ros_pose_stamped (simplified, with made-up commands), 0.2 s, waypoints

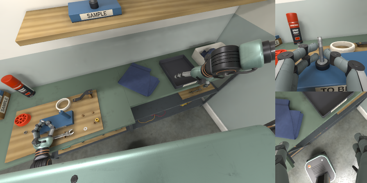R 418 -340 1127, 40 -12 -91, -43 -90 -7, 126, tips 0 -75 146, 12 74 147, -12 74 147. L 412 518 888, 99 15 5, 15 -98 -16, 9, tips 0 13 145, 12 -14 146, -12 -11 147. Base. Camera 120 -12 1574, 52 -9 -85, -17 -99 0
right_pose: {position: {x: 0.4180, y: -0.3398, z: 1.1273}, orientation: {x: 0.952, y: -0.222, z: 0.210, w: 0.012}}
right_gripper: {position: 0.1261}
right_thumb: {thumb_x: 0.0000, thumb_y: -0.0749, thumb_z: 0.1456}
right_index: {index_x: 0.0115, index_y: 0.0736, index_z: 0.1467}
right_middle: {middle_x: -0.0115, middle_y: 0.0736, middle_z: 0.1467}
left_pose: {position: {x: 0.4124, y: 0.5176, z: 0.8882}, orientation: {x: -0.690, y: 0.004, z: -0.715, w: 0.110}}
left_gripper: {position: 0.0091}
left_thumb: {thumb_x: 0.0000, thumb_y: 0.0134, thumb_z: 0.1449}
left_index: {index_x: 0.0115, index_y: -0.0143, index_z: 0.1461}
left_middle: {middle_x: -0.0115, middle_y: -0.0113, middle_z: 0.1466}
base: {forward: 0.0000, left: 0.0000, turn_left: 0.000}

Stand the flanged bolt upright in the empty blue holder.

right_pose: {position: {x: 0.4181, y: -0.3397, z: 1.1274}, orientation: {x: 0.952, y: -0.222, z: 0.210, w: 0.012}}
left_pose: {position: {x: 0.4126, y: 0.5177, z: 0.8882}, orientation: {x: -0.690, y: 0.004, z: -0.715, w: 0.110}}
left_gripper: {position: 0.0203}
left_thumb: {thumb_x: 0.0000, thumb_y: 0.0190, thumb_z: 0.1449}
left_index: {index_x: 0.0115, index_y: -0.0184, index_z: 0.1458}
left_middle: {middle_x: -0.0115, middle_y: -0.0188, middle_z: 0.1467}
base: {forward: 0.0000, left: -0.0001, turn_left: 0.000}
